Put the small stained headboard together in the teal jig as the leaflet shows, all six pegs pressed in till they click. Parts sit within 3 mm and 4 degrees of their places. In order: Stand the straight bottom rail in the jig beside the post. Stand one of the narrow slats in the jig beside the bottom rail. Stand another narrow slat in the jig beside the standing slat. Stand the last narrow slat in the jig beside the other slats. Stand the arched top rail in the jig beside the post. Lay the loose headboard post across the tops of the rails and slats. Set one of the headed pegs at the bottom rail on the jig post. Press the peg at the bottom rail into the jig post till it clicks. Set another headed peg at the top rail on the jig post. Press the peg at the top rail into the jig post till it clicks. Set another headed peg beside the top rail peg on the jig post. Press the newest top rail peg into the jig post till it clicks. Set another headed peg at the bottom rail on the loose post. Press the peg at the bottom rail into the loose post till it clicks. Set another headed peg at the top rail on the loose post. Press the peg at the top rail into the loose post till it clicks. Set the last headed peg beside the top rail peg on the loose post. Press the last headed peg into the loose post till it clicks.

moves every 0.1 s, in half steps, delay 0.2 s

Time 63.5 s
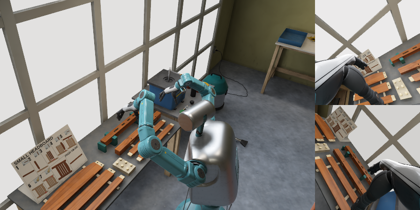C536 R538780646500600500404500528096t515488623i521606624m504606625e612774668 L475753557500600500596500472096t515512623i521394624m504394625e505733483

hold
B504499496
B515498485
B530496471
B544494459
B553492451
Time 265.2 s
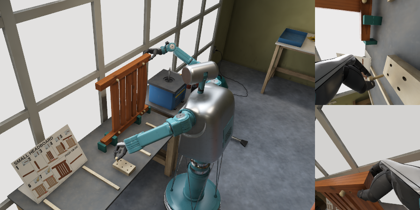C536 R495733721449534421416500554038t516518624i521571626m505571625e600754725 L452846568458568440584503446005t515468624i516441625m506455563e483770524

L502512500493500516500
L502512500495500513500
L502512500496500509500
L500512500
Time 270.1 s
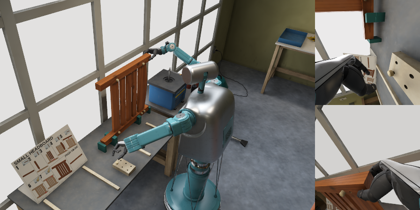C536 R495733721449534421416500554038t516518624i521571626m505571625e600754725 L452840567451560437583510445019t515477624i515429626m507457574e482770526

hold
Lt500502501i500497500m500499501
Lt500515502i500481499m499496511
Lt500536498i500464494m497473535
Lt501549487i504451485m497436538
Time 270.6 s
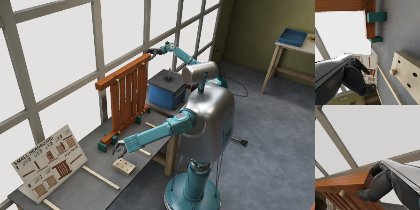C536 R495733721449534421416500554038t516518624i521571626m505571625e600754725 L452839567451560436583510446022t514478624i515427626m507456575e482770526

Lt499542482i506464486m499422520
Lt498525485i505476487m500443501
Lt500510492m501474494
Lt501504496i501495496m500489495
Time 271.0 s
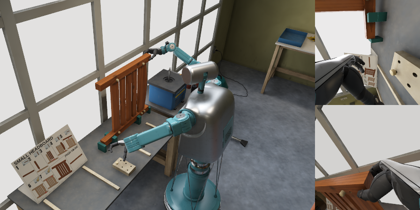C536 R495733721449534421416500554038t516518624i521571626m505571625e600754725 L452839567451560436583510446096t514530613i520377612m504388615e482770526

hold
L500500502502500500500e507508492
Le516524480
Le523536473
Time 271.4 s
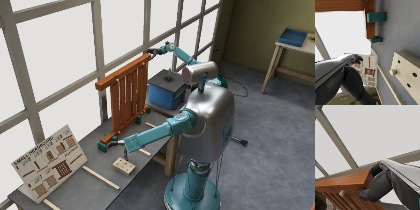C536 R495733721449534421416500554038t516518624i521571626m505571625e600754725 L452839567451560437583510445096t515536607i521370607m504370608e483770525

Le527540472
Le529540473
Le530538477
Le530538479
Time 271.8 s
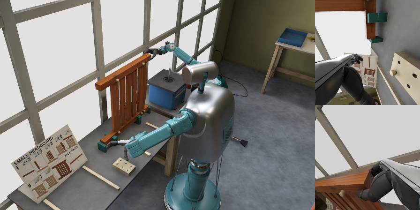C536 R495733721449534421416500554038t516518624i521571626m505571625e600754725 L452839567452561437583510446096t515536607i521370607m504370608e488778520

Le531538481
Le533540483
Le534540487
Le536540488
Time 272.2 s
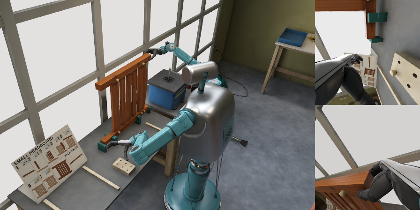C536 R495733721449534421416500554038t516518624i521571626m505571625e600754725 L452839567452560437583510446096t515536607i521370607m504370608e494786516

Le539542492
Le543544493
Le546544496
Le549546500
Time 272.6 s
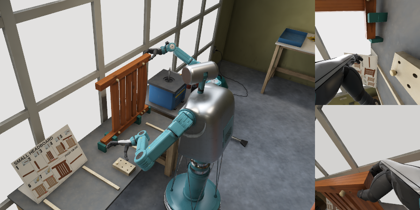C536 R495733721449534421416500554038t516518624i521571626m505571625e600754725 L452839567452561437583510446096t515536607i521370607m504370608e502795513

Le552546505
Le557548508
L498500500e560548514
Le548538514
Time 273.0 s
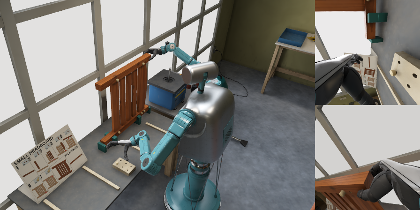C536 R495733721449534421416500554038t516518624i521571626m505571625e600754725 L452839567452561437583510446096t515536607i521370607m504370608e513804514

L500500500
L500500500
hold
hold
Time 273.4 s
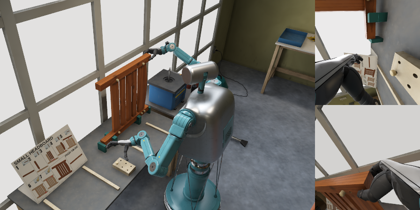C536 R495733721449534421416500554038t516518624i521571626m505571625e600754725 L452839567451560437583510446096t515536607i521370607m504370608e520809516

L500502500505500495500t500496504i500505504m500504504
L500502498510500490500t500490509i500511509m500510509
L500502498517500486500t500488510i500512510m500512510
L500504498522502481500t500490507i500512509m500513509
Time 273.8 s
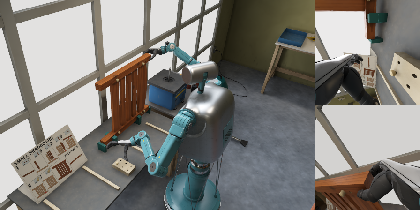C536 R495733721449534421416500554038t516518624i521571626m505571625e600754725 L452840567454564439584509446096t515532611i521375611m504374612e519809515

L499504496526502478500t500493503i500513508m500513508
L499504496528502478500t500496502i500513508m500513507
L497504497530502477500t500496502i500513506m500512504
L497506497530502477500t500496503i500511503m500512502
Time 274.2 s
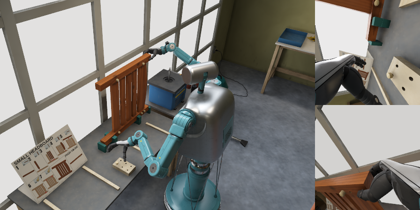C536 R495733721449534421416500554038t516518624i521571626m505571625e600754725 L452841567464580452584506446096t515521618i521391622m504390623e520805510

L497506497528502478500t500493504i500509502m500511501
L499506496528502478500t500492504i500510500m500512500
L499506496527502476500t500488504i500511500m500512500
L497508495527500476500t500487502i500510499m500512499
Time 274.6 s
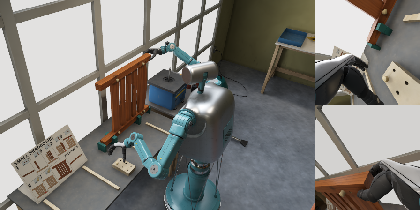C536 R495733721449534421416500554038t516518624i521571626m505571625e600754725 L452843567477593471584504446095t515514622i521405626m504405626e520801504

L497508497530500477500i500511500m500512500
L497508497528502478500t500490500i500512500m500511500
L497518497524502480500t500489500i500505500m500505500
L497528497517500486500t500489500i500505500m500503500
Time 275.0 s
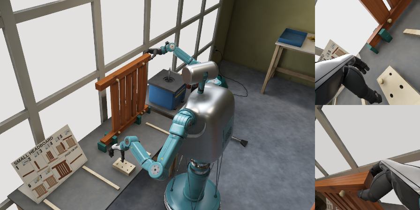C536 R495733721449534421416500554038t516518624i521571626m505571625e600754725 L452845567494599491584500446066t515500624i521419626m504420625e520797500

L500532498510500492500t500489500i500502500
L500528500t500490500
L500518500i500506499m500504499
Lt500499500i500501500m500501500
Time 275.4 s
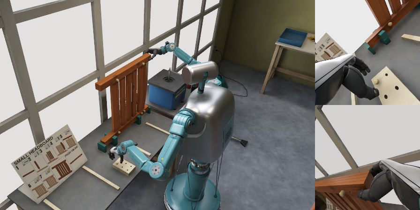C536 R495733721449534421416500554038t516518624i521571626m505571625e600754725 L452851566501600500584499446049t515487625i521423625m504423625e521797500

L500502500t500498500i500501500
Li500497501
Li500498500m500499500
L502506500t500495500i500506500m500505500
L502518500500500502500t500490500i500512500m500511500
L500524500t500488500i500513500m500512500
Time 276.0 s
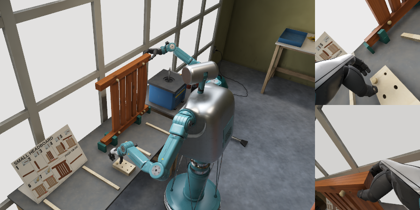C536 R495733721449534421416500554038t516518624i521571626m505571625e600754725 L452852567501600500584499446044t515483625i521424626m504424625e521798500

L500522500t500488500i500513500m500512500
L498516500t500489500i500507500m500505500
L500510500t500496500i500505500m500505500
Lt501495498i500506498m500502499
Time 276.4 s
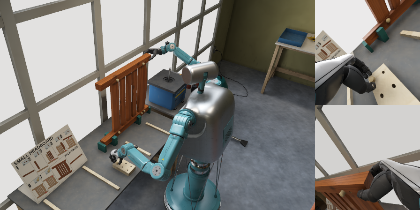C536 R495733721449534421416500554038t516518624i521571626m505571625e600754725 L452856566500600500584500445016t515470625i521440626m504438625e522800501

L500502500t502482493i499515494m500506497
Lt504470487i498522490m501509496
Lt504468485i498524489m501509496
Lt505467484i500525488
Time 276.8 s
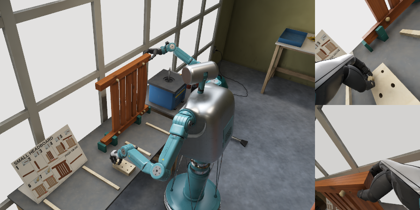C536 R495733721449534421416500554038t516518624i521571626m505571625e600754725 L452857567500600500584500445010t515467624i521441626m504443624e522800501

Li502526487
Lt503474488i500522490m500506497
Lt502480492i500518493m500504498
Rt502538487i500476492m499484494 Lt501481493m500503498
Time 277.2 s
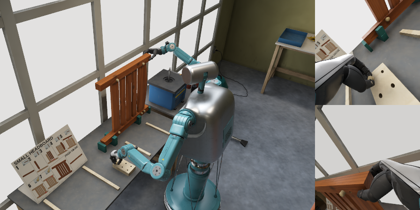C536 R495733721449534421416500554038t516518624i521571626m505571625e600754725 L452857567500600500584500445009t516465624i520441626m505443624e522800501

L500496500t501482493i500517493
L500480500t501482494
L500462500
L500450500t503480492m500505498
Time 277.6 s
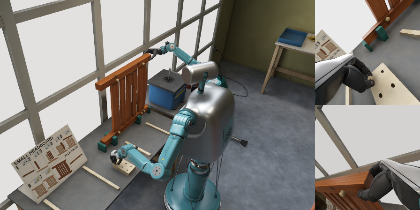C536 R495733721449534421416500554038t516518624i522571626m504571625e600754725 L452856567500600500584500446009t514466624i522441626m504442624e522799501

L500442502t505479492i497516493
L502434510500502502500t505479492i497517493
L507428525499504506500t506478492
L516430554499508516500t506478491i498518492
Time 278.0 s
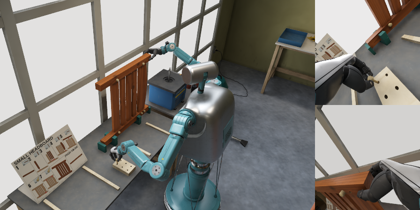C536 R495733721449534421416500554038t516518624i522571626m504571625e600754725 L452845567500600500584500445009t513466623i522442625m504443624e520795498

L521438579501512524500
L525440595502514526500
L527440596500514529500
L529440596500516529500
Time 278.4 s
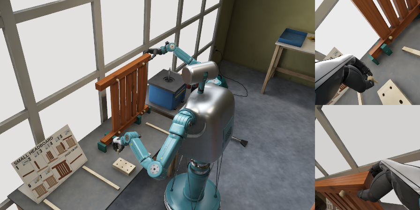C536 R495733721449534421416500554038t516518624i522571626m504571625e600754725 L455831579486599501579511440009t514466623i521441626m504443624e516798503

L529440594502516528500
L528438592502516528500
L528438592502516530500
L530438592500516531500
